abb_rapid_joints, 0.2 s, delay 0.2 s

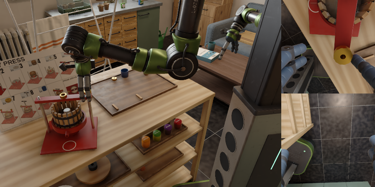R joints 7 27 56 33 -106 53, 595 -223 144, 5 2 -100, 52 -85 1, 126, tips 0 -75 146, 12 74 147, -12 74 147. L joints 80 -3 110 35 -101 105, 190 570 219, -10 0 -100, 99 -6 -10, 71, tips 0 45 145, 12 -43 146, -12 -43 147. Torso joints 816. Base. Camera -570 470 718, 82 -12 -56, -15 -99 0
T_ROB_R: MoveAbsJ [7.3,27.5,56.3,33.2,-106.2,53.3], vmax, fine, tool0;
T_ROB_R: g_MoveTo 126.1;
T_ROB_R: Set_thumb [0.0,-74.8,145.6];
T_ROB_R: Set_index [11.5,73.6,146.7];
T_ROB_R: Set_middle [-11.5,73.6,146.7];
T_ROB_L: MoveAbsJ [80.4,-2.8,110.4,35.1,-101.1,105.1], vmax, fine, tool0;
T_ROB_L: g_MoveTo 71.2;
T_ROB_L: Set_thumb [0.0,45.5,145.2];
T_ROB_L: Set_index [11.5,-42.9,146.4];
T_ROB_L: Set_middle [-11.5,-42.8,146.7];
Set_torso [816.2];
Set_base [0.0,0.0,0.0];

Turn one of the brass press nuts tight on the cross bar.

T_ROB_R: MoveAbsJ [7.2,27.2,56.8,33.2,-106.3,53.4], vmax, fine, tool0;
T_ROB_L: MoveAbsJ [85.5,-5.1,112.7,35.4,-103.5,101.7], vmax, fine, tool0;
T_ROB_L: g_MoveTo 59.3;
T_ROB_L: Set_thumb [0.0,43.2,145.9];
T_ROB_L: Set_index [11.5,-42.5,147.0];
T_ROB_L: Set_middle [-11.5,-42.4,146.7];
Set_base [0.1,0.0,0.0];
